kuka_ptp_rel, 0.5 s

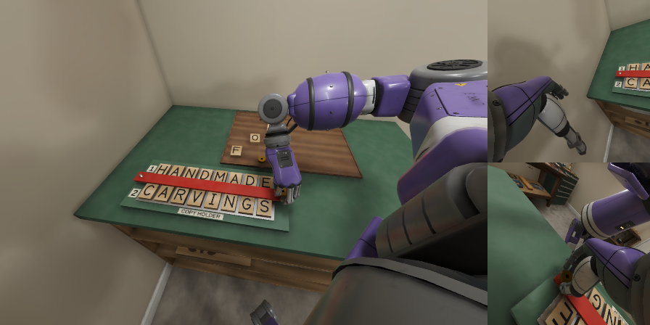R joints 116 81 -104 121 116 -93 -116, 274 -299 57, -1 1 -100, -90 43 1, 28, tips 15 25 124, 24 69 126, 6 68 125, -10 41 61. L joints 89 56 -30 132 66 -109 54, 445 221 247, 0 0 -100, -100 0 0, 96, tips 15 12 123, 21 -106 124, 4 -106 125, -13 -107 122. Torso joints 418. Base. Head -40 47. Camera 152 -52 449, 52 -44 -73, -64 -76 0

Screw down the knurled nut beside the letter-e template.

R: PTP_REL {A1 0.02, A2 -11.02, A3 -1.86, A4 10.32, A5 -16.61, A6 -14.34, A7 -28.71}
R: SET_ring({ring_x 0.0, ring_y 0.8, ring_z 2.8})
L: PTP_REL {A1 -0.07, A2 -0.02, A3 -0.05, A4 0.04, A5 -0.06, A6 0.02, A7 0.04}
